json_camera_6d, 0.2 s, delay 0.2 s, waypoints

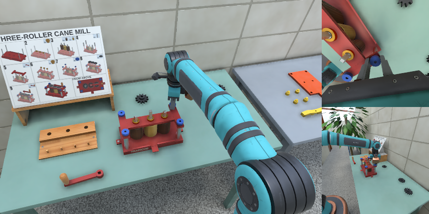R 53 -14 1037, -4 70 72, 9 -71 70, 28. Camera 869, 4 -69 -72
{"arm": {"position": [0.053, -0.014, 1.037], "rotation": [-0.995, -0.090, 0.035, 0.089, -0.711, 0.697], "gripper": 0.028}}

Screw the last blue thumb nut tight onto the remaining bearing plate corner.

{"arm": {"position": [0.053, -0.014, 1.037], "rotation": [-0.541, -0.618, 0.570, 0.840, -0.365, 0.401], "gripper": 0.000}}
